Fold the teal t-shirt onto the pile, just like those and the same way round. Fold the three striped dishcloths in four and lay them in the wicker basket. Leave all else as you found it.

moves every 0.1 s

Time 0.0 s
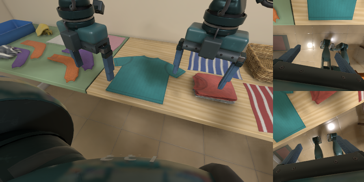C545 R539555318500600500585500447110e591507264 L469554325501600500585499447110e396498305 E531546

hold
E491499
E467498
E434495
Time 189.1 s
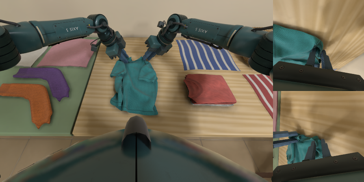C551 R510599383453586518584537540022e578540311 L488599382544588518508476597022e419536313 E500552

hold
R500499500 L500499500
R500496500 L501496500
R500492500 L501492500
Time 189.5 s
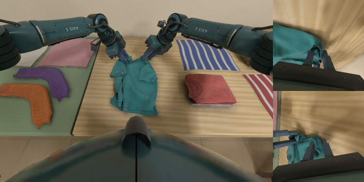C551 R510598383453586518584538540026e578540311 L488599382544588518508476597026e419536313 E500552

R500488500 L500487500
R500485500500500500503 L500485500
R500489500 L500489500
hold
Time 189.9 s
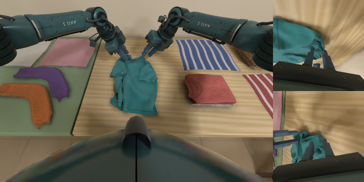C551 R510593383453586518584538540029e578537311 L488594382544588518508476597026e419534313 E500552

hold
hold
hold
hold
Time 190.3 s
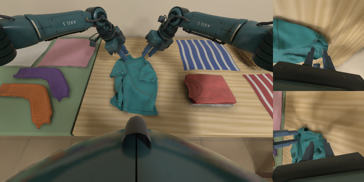C551 R510594383453586518584538540029e578537311 L488594382544588518508476597026e419534313 E500552

R503496499499501499500 L499499500
R506491498498503499500 L499498500
R509485497498504499500 L498496500500500501500
R510482495497505498500 L498495500
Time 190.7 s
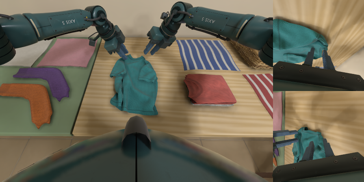C551 R513589382455587518586537535029e580535311 L487593382543588518508476597026e419533313 E500552

R513479494495507497500 L498494500500501501500
R515478493494508497503e509480495 L497493500500501502500
R518482491494510498500 L496492499500501502500
R519487490494511498503 L496492499500501502500
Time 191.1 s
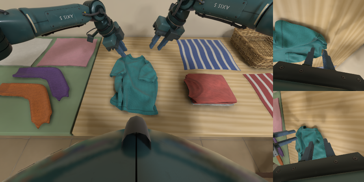C551 R520580379460590516591536520035e584527309 L486589382542589518510476597026e418531313 E500552

R520490490495512498500 L495491499500501502500e499489499
R520491490495513498504 L495491498500501503500e499489499
R520492490494514499500 L495491498500501502500
R519492490494513499503 L495491498500501502500
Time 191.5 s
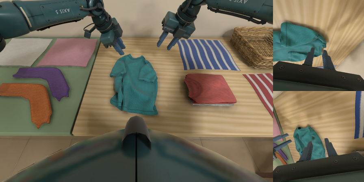C551 R528577375466592516594535499042e591522305 L484586381539590517512476596026e418527313 E500552

R519493489494513498500 L495492498500501502500
R519493489495513498503 L495493497500501503500
R518494488495513499500 L495494497500501503500
R518495488495513499503 L495493498500502502500
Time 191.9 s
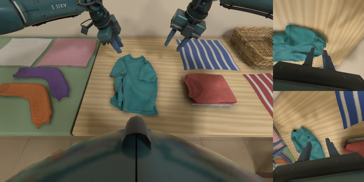C551 R536574369471594515592532479048e597519301 L482583380536592517515477596026e416525312 E500552

R518495488494513498500 L495494497499502502500
R518495489494513498503 L495494497499501502500
R518496488494513498500 L495495496499501502500
R518497488495513498503 L495494496499502502500
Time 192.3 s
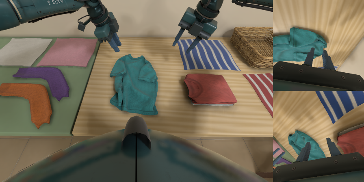C551 R544572364476596513587527459054e601517297 L479580379533593515518478596026e415523312 E500552

R517497488495513498500 L495494496498502502500
R517498488495513499503 L495495495498502502503
R517498487494514499500 L495495495498502502500
R517499487494514498503e508494491 L495495494499502502500
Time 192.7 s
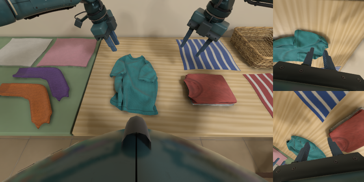C551 R551571359480598510577522440060e606515293 L477578377531594512521481596029e415522311 E500552

R517499488495513498500e508494491 L495495494499501502500
R517500488495513498503e509496490 L494495494498501503500
R517501487496513498500 L494495494498502503500
R517502487497514498503 L495496493499502502500
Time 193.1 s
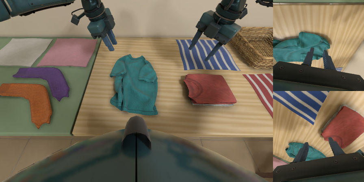C551 R558571354485599507564515425066e609514289 L475576374527596509524484596029e414520310 E500552

R517503488498514498500 L494496492499502502500
R517503488498514497500 L494495492498502502500
R517504487497514497500 L494495493498502502500
R517506487497514497505 L494496492498502502500
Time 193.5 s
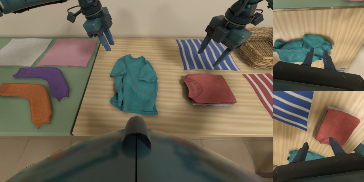C551 R566573348490599506547510413070e614514284 L472574371525597506527487595029e412518309 E500552

R516507487497514498500 L494497491498502502500
R516508487498514498500 L494497491499501502500
R516509487498514497500 L494497491499501502500
R516509486498513497505 L494497491498502502500
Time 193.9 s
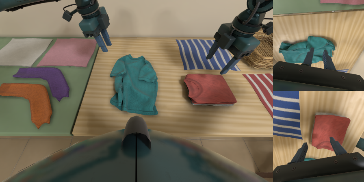C551 R572577343495600505529506404075e618515279 L470573367522597504530489595029e409517308 E500552

R516510486497513498500 L493497491498502502500
R515510487497513498500e506500490 L493497491499502502500
R513510488498512498500e505500491 L494498492499501502500
R511508490498511498503 L496499492498501502500
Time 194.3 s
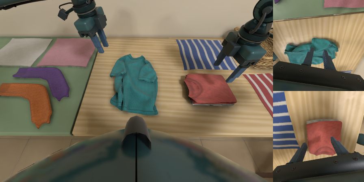C551 R578581337498600502511502401079e621516275 L467572363520598502532492594029e407515307 E500552

R510508491498509498500 L496499494
R508507493499507498500 L497499495499501501500
R506505494499505499500 L497499496
R504504496499504500500 L498499497500501501500
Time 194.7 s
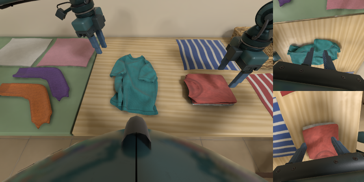C551 R581583335500600501502501400079e622517272 L466571361518598500533494594029e406515306 E500552

R503502498 L499500498
R501501499
hold
hold
R500506499
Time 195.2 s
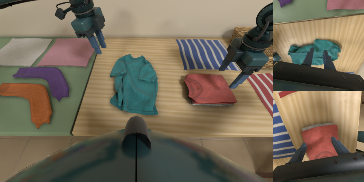C551 R582583334500600500500500400079e623518272 L466571361518598500534494594029e405515306 E500552

R500513498
R500517498
R499516498
R499516498500500499500
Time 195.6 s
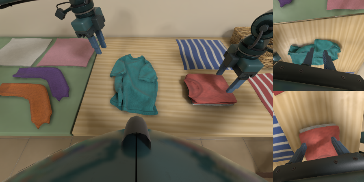C551 R582590333500600500500500400079e623520272 L466571361518598500534494594029e405515306 E500552

R499514498
R499509499
hold
hold
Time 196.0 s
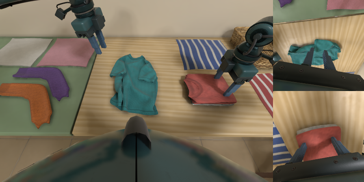C551 R581593333501600500500500400079e623521273 L466571361518598500534494594029e405515306 E500552

hold
R500501500
R500502500
R500504500
R500505500
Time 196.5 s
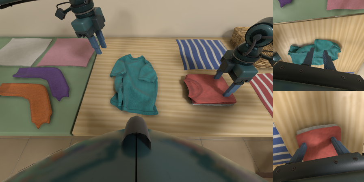C551 R581594333501600500500500400079e623521273 L466571361518598500534494594029e405515306 E500552

hold
R500502500
R500500500
hold
R500501500
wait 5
R501502499
R502502499
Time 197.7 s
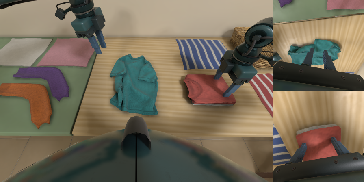C551 R581594333501600500500500400079e623521273 L466571361518598500534494594029e405515306 E500552

R505501500
R507501500
R509502500
R509503500
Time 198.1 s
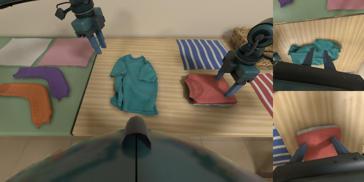C551 R584594333500600500500500400079e624522271 L466571361518598500534494594029e406515306 E500552

R509503500
R509502500
R509502500
R509502500
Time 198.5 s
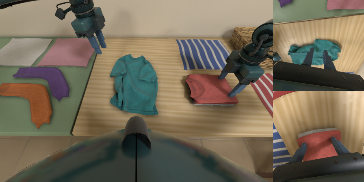C551 R587594333500600500500500400079e625522270 L466571361518598500534494594029e406515306 E500552

R509502500
R510502500
R509502500
R509502500
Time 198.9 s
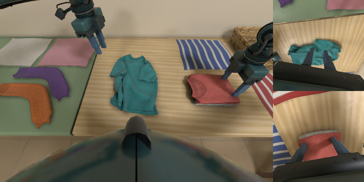C551 R590594333500600500500500400079e626523268 L466571361518598500534494594029e406515306 E500552

R509502500
R509502500
R507501500
R506502500
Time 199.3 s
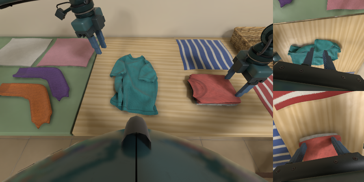C551 R593594333501600500500500400079e626524267 L466571361518598500534494594029e406515306 E500552

hold
hold
hold
R498494500
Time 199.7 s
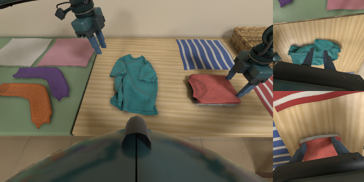C551 R594594333501600500500500400079e626524266 L466571361518598500534494594029e405515306 E500552

R496488500500500500503
R489485501500500501500
R482486501500500501506
R475489501
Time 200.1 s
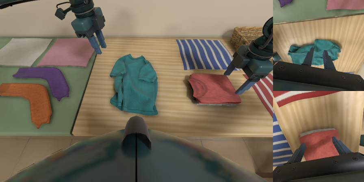C551 R589588333500600500500500400085e626522267 L466571361518598500534494594029e405515306 E500552

R469492500500500500504
R464494500
R462496500500500500503
R462498500e485488521
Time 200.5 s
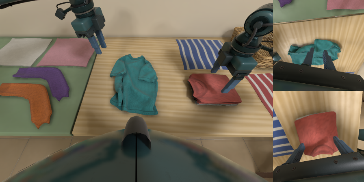C551 R575586333500600500500500400092e622519274 L466571361518598500534494594029e405515306 E500552

R464500500500500500503e485491521
R464501500e483493522
R464502500500500501503e482494522
R465503500
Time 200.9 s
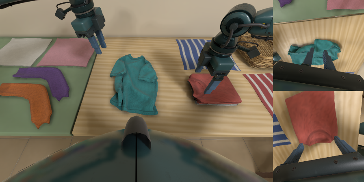C551 R558587333500600500499500400098e615516284 L466571361518598500534494594029e405515306 E500552

R466504500500500500500
R469508500
R473513500
R482520500
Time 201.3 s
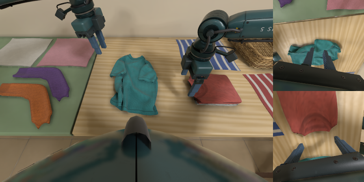C551 R546591333500600500500500400098e607516292 L466571361518598500534494594029e405515306 E500552

R491525500500500501503
R499523500
R502517500
R502509500
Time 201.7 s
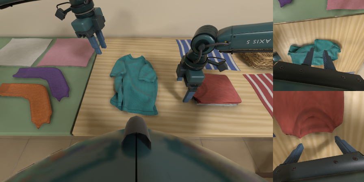C551 R545600333500600500499500400101e605520295 L466571361518598500534494594029e405515306 E500552

hold
hold
hold
R502500500
R504500500
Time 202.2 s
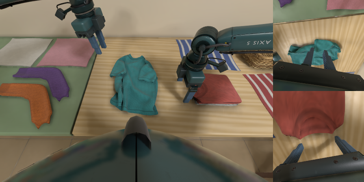C551 R545600333499600500499500400101e606520295 L466571361518598500534494594029e405515306 E500552

R507500500
R509500500
R511500500
R510500500500499499500e505498495
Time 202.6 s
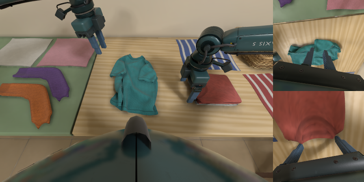C551 R549600333500600500499500400101e608521293 L466571361518598500534494594029e405515306 E500552

R510500500e503497496
R510500500
R511500499
R511501499
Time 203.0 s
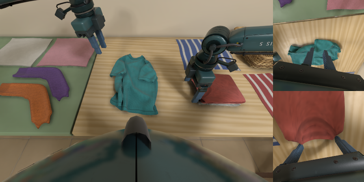C551 R554600333500600500500500400101e610520290 L466571361518598500534494594029e405515306 E500552

R511501500
R510500500
R508500500
R506500500
